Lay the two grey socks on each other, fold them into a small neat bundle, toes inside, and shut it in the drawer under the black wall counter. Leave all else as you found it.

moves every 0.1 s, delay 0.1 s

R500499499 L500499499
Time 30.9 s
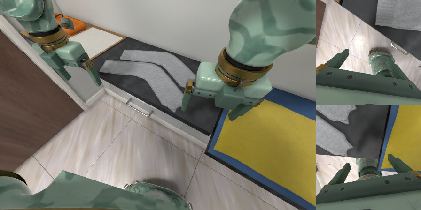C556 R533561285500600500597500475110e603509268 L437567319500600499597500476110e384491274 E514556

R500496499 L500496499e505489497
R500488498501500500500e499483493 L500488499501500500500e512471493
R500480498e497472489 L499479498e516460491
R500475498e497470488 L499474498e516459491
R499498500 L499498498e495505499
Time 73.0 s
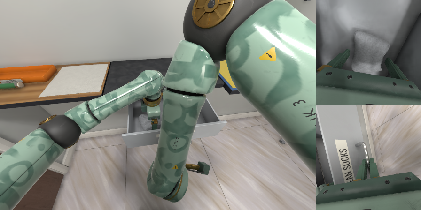C548 R520609294528572563511563423010e521506290 L495606322501600500515500401104e435564285 E492548

L501464499
L500461499
L500468500
L500478500e501486504
L501489499
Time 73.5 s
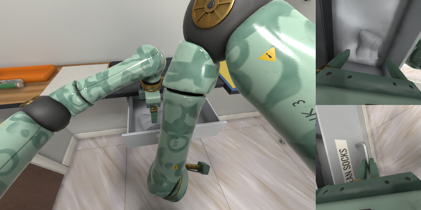C548 R520609294528572563511563423010e521506290 L495589322500600500515500401104e434551289 E492548

hold
hold
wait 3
L500504500500500500476
L500509500500500500460
L500511499500499500464
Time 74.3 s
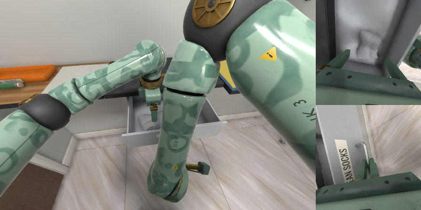C548 R520609294528572563511563423010e521506290 L495589322501600500515500401074e434553289 E492548

L500511499500500500464
L500511499
L501512499500500500492
L501514499
L500517499
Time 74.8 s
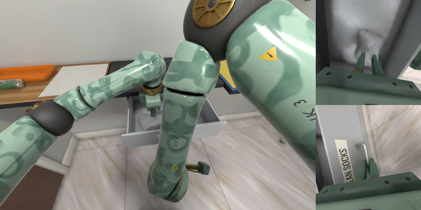C548 R520609294528572563511563423010e521506290 L496596322501600499515499401020e434558288 E492548

L500521499
L500525499e504521492
L501523500
L501518499501500500517
L500509499
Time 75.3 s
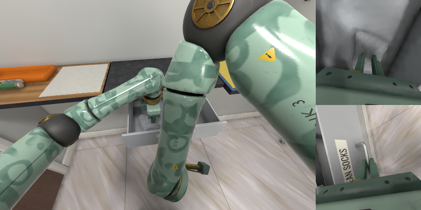C548 R520610294528572563511563423010e520506290 L496609322501600499515499401020e436567284 E492548

L500501500500500500530
L500499499
L500498499500500501508
L500495499
L501490499501500500506
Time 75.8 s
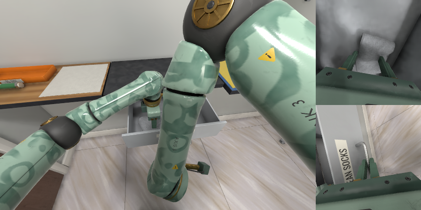C548 R520610294528572563511563423010e521506290 L495609322500600499515499401062e436566285 E492548

L501480500
L500471500500500500508
L500466499
L500465499500500500504
L500470500
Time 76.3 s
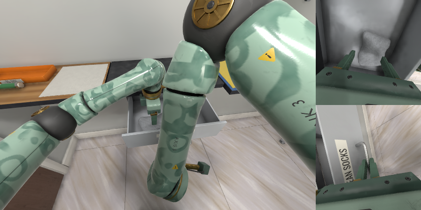C548 R520610294528572563511563423010e520506290 L496596322500600500515500401080e434555288 E492548

L500479500
L501489499
hold
hold
L500500500
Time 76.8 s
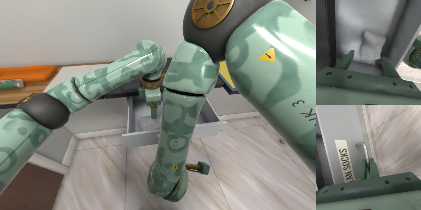C548 R520610294528572563511563423010e520506290 L496588322500600500515500401080e434550289 E492548

hold
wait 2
R501499500 L500491499e501497501
R501499502e506504505 L500481499
R501499505e508504507 L500469499
R501500511501500500500e510503508 L497462500
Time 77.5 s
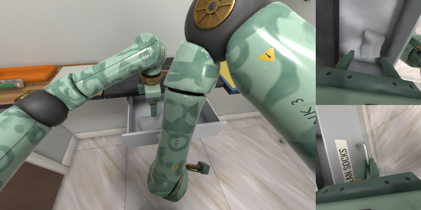C548 R520609294528572563511563423010e522507291 L495580322500600500515500401080e434545291 E492548

R498500527502500500500e522505515 L486464503
R496500542503500500500e530507519 L474471505
R495500549504501500500e528507516 L467479505
R494500552504501501500e522504511 L464486506499500500500
R494500554504500501500e517503508 L463487507e472483493
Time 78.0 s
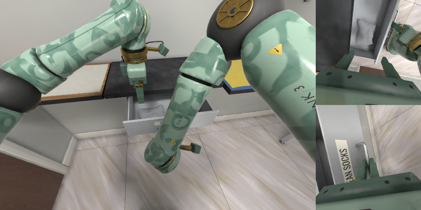C548 R518610314528570565511565425010e534510298 L481566325501600501515500401080e423534290 E492548

R494500553504500501500 L463487506
R494500552505500501500 L463486506
R494500551 L465488506e477486490
R495500544503500500500 L471490505
R496500535503500501500 L479492504
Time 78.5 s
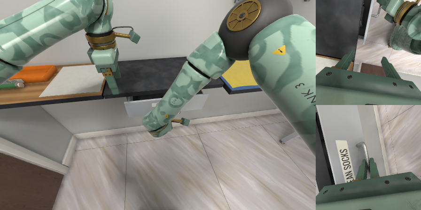C548 R514609338528568568510568428010e539512301 L462559327501600500515500401080e409526284 E492548

R497500528503500501500 L489496502
R498500524
R498500521 L500500501
R498500519502499500500e505509504
R499500513 L500500500
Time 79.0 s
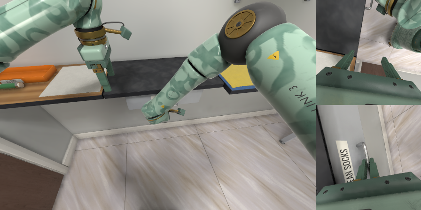C548 R513609348528566570510570429010e540515302 L459557328500600500515500401080e407525283 E492548

R500500507501500500510
R500500505501500500505
R500500502501500500515
R501499496
R501496494501499500510
